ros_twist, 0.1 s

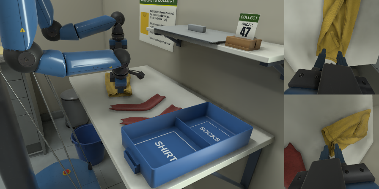R 389 -53 867, 18 54 -82, 30 76 57, 20. L 467 155 937, 0 1 -100, -94 33 1, 36. Base. Camera 73 -860 1257, 43 79 -44, 88 -47 1

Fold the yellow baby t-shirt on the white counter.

right_twist: {linear: {x: -0.006, y: -0.017, z: 0.026}, angular: {x: -0.12, y: 0.28, z: -0.53}}
right_gripper: {position: 0.025}
left_twist: {linear: {x: 0.000, y: 0.000, z: 0.000}, angular: {x: 0.00, y: 0.00, z: 0.00}}
left_gripper: {position: 0.036}
cmd_vel: {linear: {x: 0.000, y: 0.000}, angular: {z: 0.00}}
